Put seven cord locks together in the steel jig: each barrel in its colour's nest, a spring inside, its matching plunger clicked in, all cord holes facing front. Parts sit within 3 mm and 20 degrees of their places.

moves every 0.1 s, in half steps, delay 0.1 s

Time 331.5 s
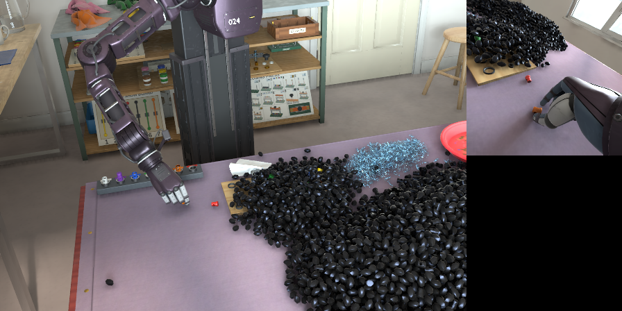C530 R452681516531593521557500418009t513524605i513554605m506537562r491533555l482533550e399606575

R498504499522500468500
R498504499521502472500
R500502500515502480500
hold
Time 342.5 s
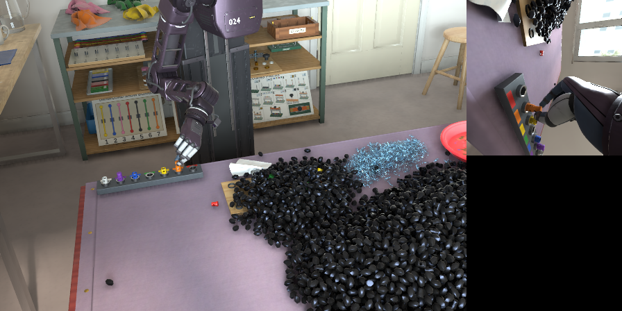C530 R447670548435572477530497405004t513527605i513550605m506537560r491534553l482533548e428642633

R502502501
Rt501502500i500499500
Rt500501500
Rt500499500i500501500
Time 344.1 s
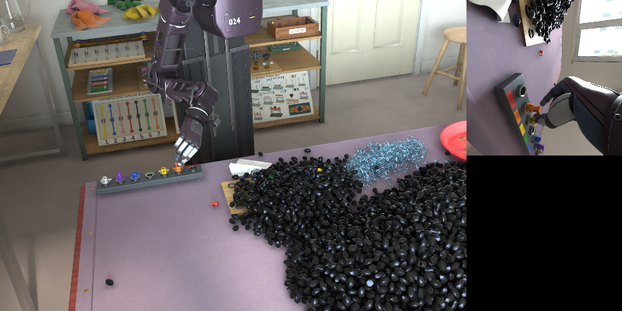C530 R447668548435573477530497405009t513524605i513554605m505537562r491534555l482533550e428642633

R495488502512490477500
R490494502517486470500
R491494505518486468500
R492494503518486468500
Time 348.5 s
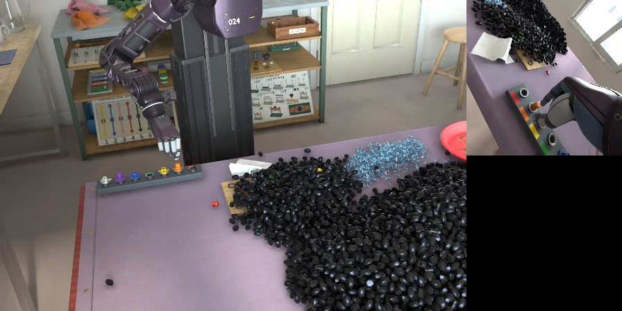C530 R444667551500600500557500418010t513524605i513554605m505537562r491534555l482533550e396621627

hold
hold
hold
hold
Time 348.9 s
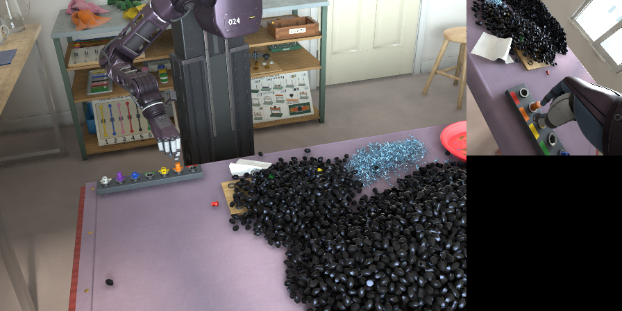C530 R444667551500600500557500418010t513524605i513554605m505537562r491534555l482533550e396621627

hold
hold
hold
hold
hold
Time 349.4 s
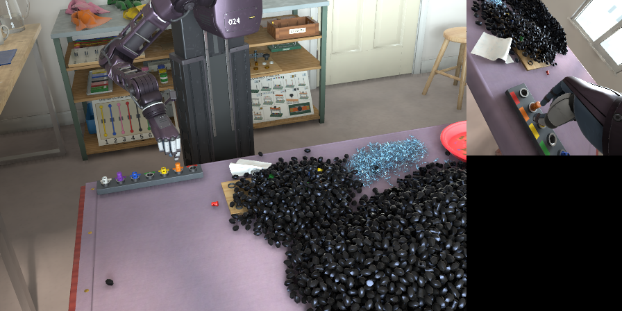C530 R444667551500600500557500418010t513524605i513554605m505537562r491534555l482533550e396621627

hold
hold
hold
hold
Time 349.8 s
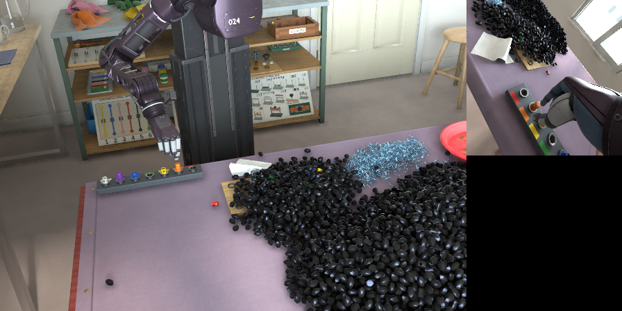C530 R444667551500600500557500418010t513524605i513554605m505537562r491534555l482533550e396621627

hold
hold
hold
hold
hold
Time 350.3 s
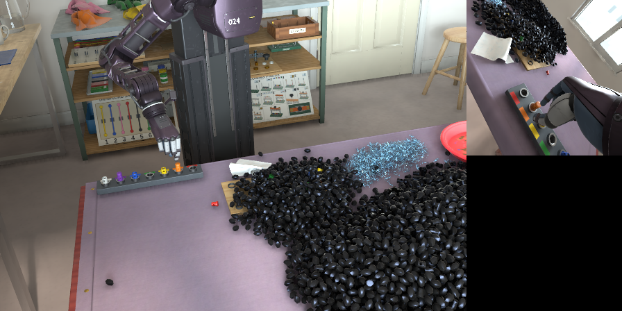C530 R444667551500600500557500418010t513524605i513554605m505537562r491534555l482533550e396621627

hold
R503490499
R505482498t500501500i500499500
R523478492503496499500
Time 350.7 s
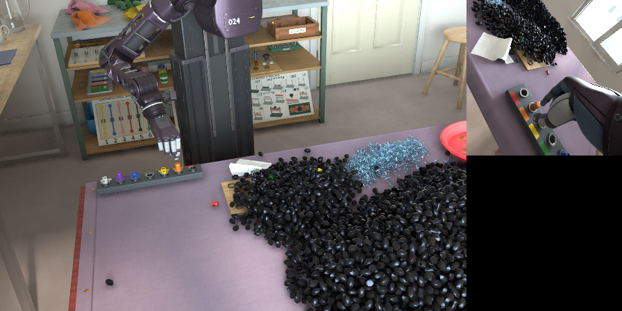C530 R444666551500600500557500418009t513524605i513554605m505537562r491534555l482533550e396620626

R543480486503490499500
R567486474503484497500
R586494467505480498500
R599498462506478496500
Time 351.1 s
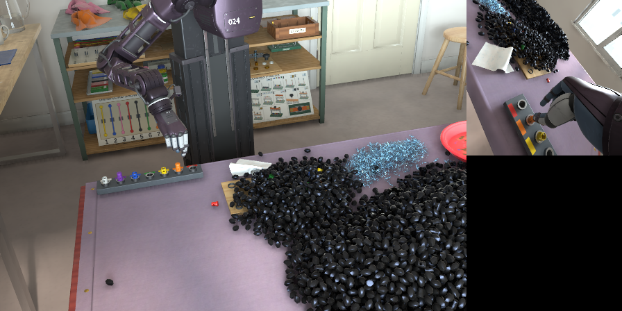C530 R453663547501600502563501422008t513525605i513554605m505537562r491534555l482533550e398624614

R606498460506478496500
R608498461507476494500
R609498459507476494500
R610500460505474493500e570516406
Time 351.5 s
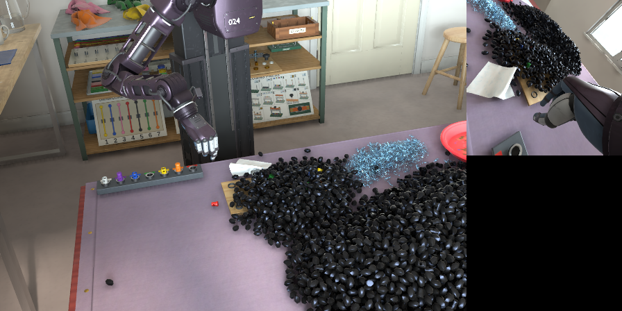C530 R474663539503600507575502434008t513525605i513554605m505537562r491534555l482533550e408629593

R610500460505476493500e573506409
R610500460505476493500e581504417
R612498461507476494500e585494417
R612498461507474494500e593494424
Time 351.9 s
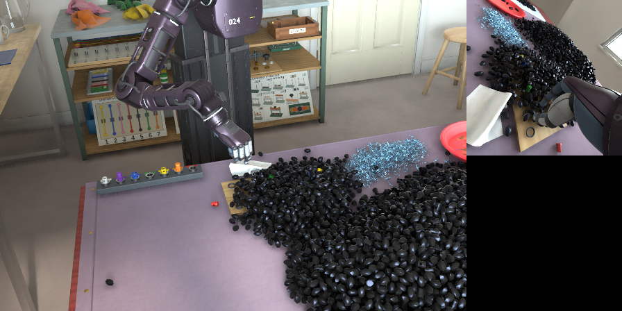C530 R496663531505599512585502447008t513525605i513554605m505537562r491534555l482533550e424630575

R610498460505476493500
R607500463505476493500
R602500465504478495500
R589504470504480495500
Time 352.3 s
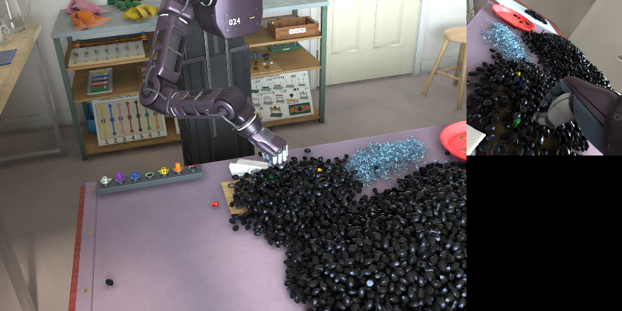C530 R517663523505598517593502463008t513525605i513554605m505537562r491534555l482533550e445627563

R573508477502484494500
R549516486502490496500
R529520493501494498500
R513516499
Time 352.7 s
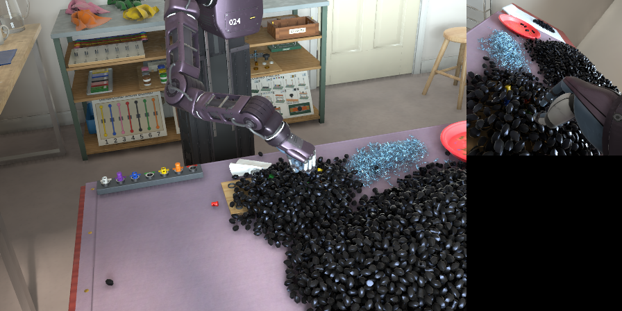C530 R530665518505598521596501472008t513525605i513554605m505537562r491534555l482533550e458625560

hold
hold
hold
hold
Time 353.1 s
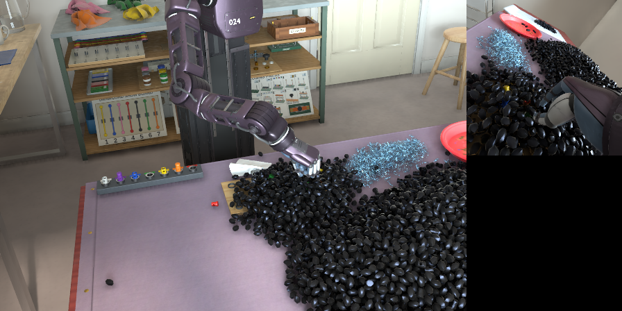C530 R531667518505598521596500473008t513525605i513554605m505537562r491534555l482533550e459625560

hold
hold
hold
hold
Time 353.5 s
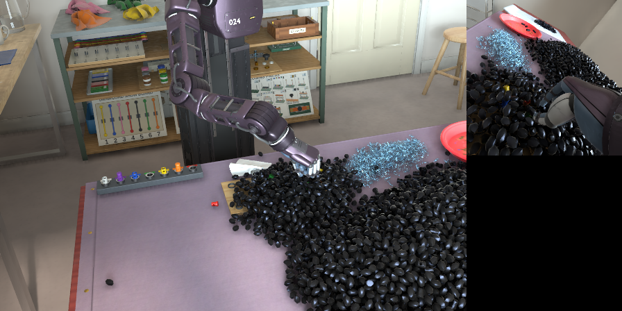C530 R531667518506598521596500473008t513525605i513554605m505537562r491534555l482533550e459625560

hold
hold
hold
hold
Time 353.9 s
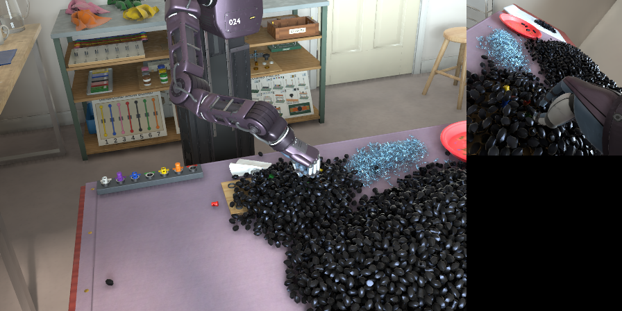C530 R531667518506598521596500473008t513525605i513554605m505537562r491534555l482533550e459625560

hold
hold
hold
hold
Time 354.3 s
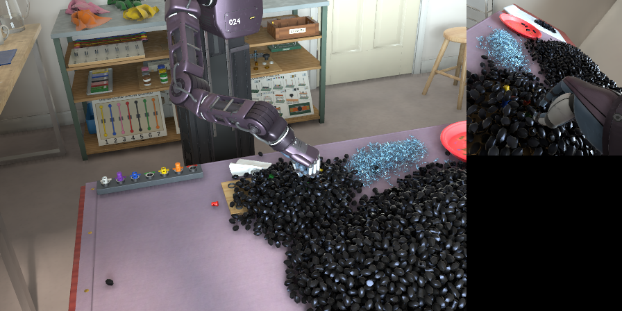C530 R531667518506598521596500473008t513525605i513554605m505537562r491534555l482533550e459625560

hold
hold
hold
hold
hold
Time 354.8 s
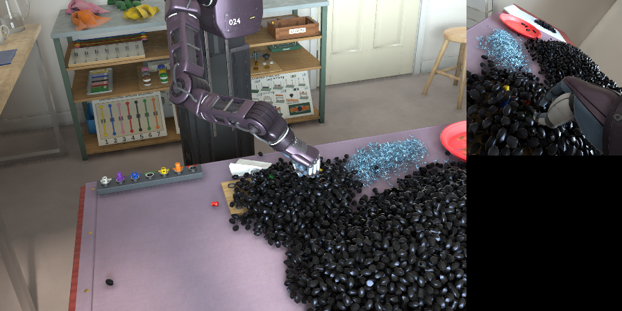C530 R531667518506598521596500473008t513525605i513554605m505537562r491534555l482533550e459625560

hold
hold
hold
hold
hold
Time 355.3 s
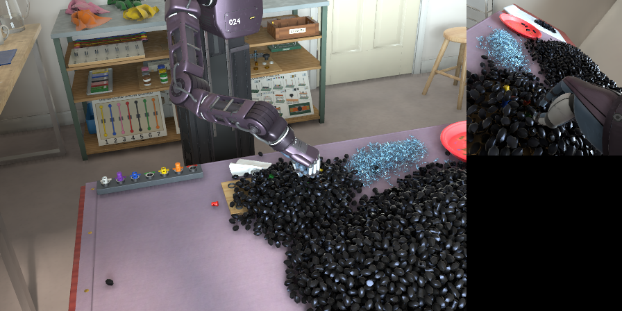C530 R531667518506598521596500473008t513525605i513554605m505537562r491534555l482533550e459625560

hold
hold
hold
hold
